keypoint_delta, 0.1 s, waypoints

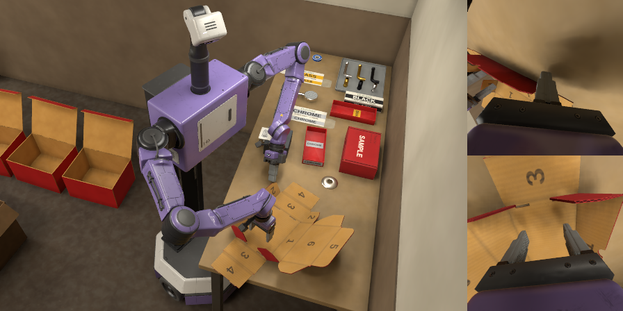R 132 1385 868, 4 100 5, -77 0 64, 70. L 196 1411 1153, -10 82 -57, 69 47 55, 0. Base. Camera 1440, 2 74 67, 100 -2 0

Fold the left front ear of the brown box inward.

R502545503501499500502499501 L499501500500499500500499500 B500500500
